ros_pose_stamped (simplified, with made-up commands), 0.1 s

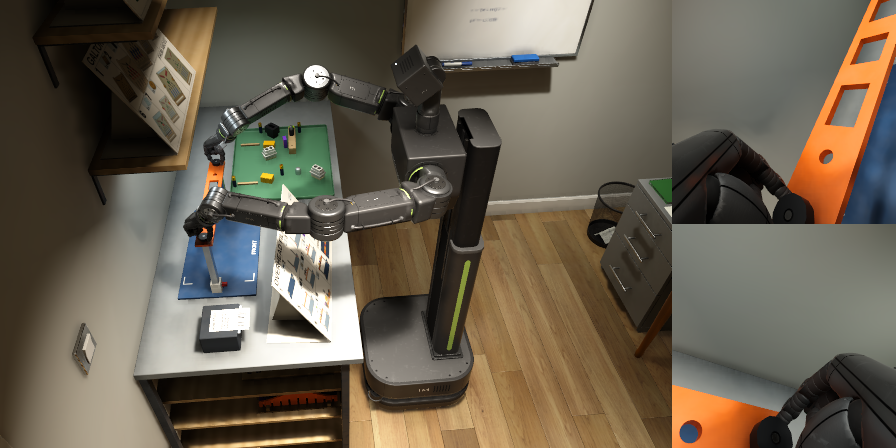R 715 -201 253, 0 0 -100, 87 -49 0, 14, tips 12 20 104, 13 56 105, 5 37 55, -8 33 49, -18 33 45. L 724 159 253, -1 1 -100, -83 55 1, 14, tips 13 -21 104, 13 -57 105, 6 -37 55, -8 -33 50, -17 -33 45. Base. Camera 411 1325 1386, -5 -72 -69, -100 8 -2
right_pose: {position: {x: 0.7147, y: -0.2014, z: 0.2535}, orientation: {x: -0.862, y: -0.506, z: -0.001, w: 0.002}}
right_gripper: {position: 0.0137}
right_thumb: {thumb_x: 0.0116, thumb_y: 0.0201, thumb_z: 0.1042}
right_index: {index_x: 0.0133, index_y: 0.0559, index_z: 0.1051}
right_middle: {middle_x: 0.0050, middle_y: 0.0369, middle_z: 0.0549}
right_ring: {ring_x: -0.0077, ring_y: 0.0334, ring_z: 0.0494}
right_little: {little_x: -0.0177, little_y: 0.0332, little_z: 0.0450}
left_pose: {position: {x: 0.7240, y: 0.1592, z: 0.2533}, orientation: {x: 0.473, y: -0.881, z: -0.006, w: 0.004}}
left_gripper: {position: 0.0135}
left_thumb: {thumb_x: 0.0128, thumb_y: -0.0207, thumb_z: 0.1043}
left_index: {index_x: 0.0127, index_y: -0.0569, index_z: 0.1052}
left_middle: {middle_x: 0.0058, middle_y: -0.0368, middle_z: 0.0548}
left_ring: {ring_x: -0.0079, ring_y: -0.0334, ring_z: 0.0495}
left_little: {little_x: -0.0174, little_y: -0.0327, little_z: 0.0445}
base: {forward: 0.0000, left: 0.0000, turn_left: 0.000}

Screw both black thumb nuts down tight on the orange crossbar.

right_pose: {position: {x: 0.7147, y: -0.2002, z: 0.2546}, orientation: {x: -0.924, y: -0.381, z: 0.001, w: -0.002}}
right_gripper: {position: 0.0000}
right_thumb: {thumb_x: 0.0136, thumb_y: 0.0261, thumb_z: 0.1032}
right_index: {index_x: 0.0132, index_y: 0.0499, index_z: 0.1041}
right_middle: {middle_x: 0.0050, middle_y: 0.0369, middle_z: 0.0534}
right_ring: {ring_x: -0.0088, ring_y: 0.0345, ring_z: 0.0481}
right_little: {little_x: -0.0177, little_y: 0.0332, little_z: 0.0440}
left_pose: {position: {x: 0.7244, y: 0.1595, z: 0.2544}, orientation: {x: 0.350, y: -0.937, z: -0.001, w: 0.002}}
left_gripper: {position: 0.0000}
left_thumb: {thumb_x: 0.0128, thumb_y: -0.0247, thumb_z: 0.1033}
left_index: {index_x: 0.0137, index_y: -0.0529, index_z: 0.1042}
left_middle: {middle_x: 0.0058, middle_y: -0.0378, middle_z: 0.0533}
left_ring: {ring_x: -0.0079, ring_y: -0.0344, ring_z: 0.0482}
left_little: {little_x: -0.0174, little_y: -0.0337, little_z: 0.0440}
base: {forward: -0.0001, left: -0.0001, turn_left: 0.000}
